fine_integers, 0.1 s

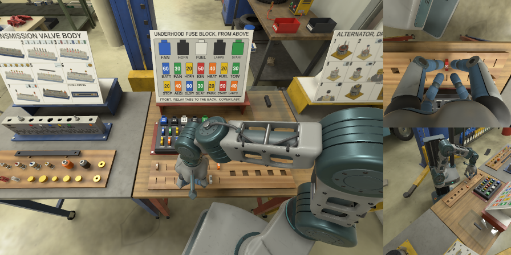R 187 297 68, 1 0 -100, 26 96 0, 28, tips 0 -24 158, 24 0 157, 0 24 157, -24 0 157. Base. Head 29 54. Camera 4 199 675, 51 28 -81, 48 -88 0
18735,29729,6831,4188,31076,-22,2837,0,-2355,15756,2425,0,15727,0,2382,15729,-2376,0,15739,0,0,0,5053,9503

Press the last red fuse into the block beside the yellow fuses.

18775,29689,6482,4185,31083,-26,2828,0,-2325,15683,2458,0,15702,0,2372,15733,-2355,0,15756,-2,3,1,5049,9503
